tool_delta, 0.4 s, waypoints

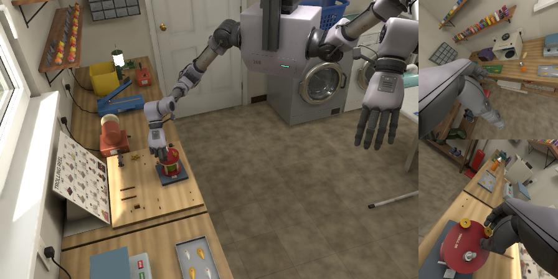R -278 974 1224, -1 100 1, 14 2 -99, 29, tips 15 24 124, 22 69 125, 5 69 125, -11 40 66, -27 38 59. L 347 492 682, 0 100 0, 48 0 88, 96, tips 15 12 123, 26 -105 124, 5 -106 125, -16 -106 122, -40 -102 103. Base. Camera 1127, -4 59 81, 100 7 0

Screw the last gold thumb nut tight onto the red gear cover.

R500500499498500401499t500500500i500500500m500500500r500500500l500500500 L500500500 B500500500
